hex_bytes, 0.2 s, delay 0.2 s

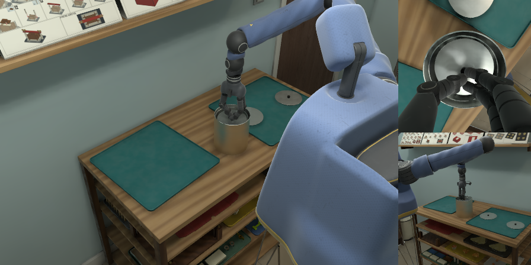R 139 1061 1449, 0 100 -1, 91 0 -40, 0, tips 0 -6 176, 15 9 178, -15 6 177. Base. Camera 2081, 0 63 78, 100 1 0

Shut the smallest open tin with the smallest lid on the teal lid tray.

8057FE800800800800E618007A480380083480A80084380C800800800
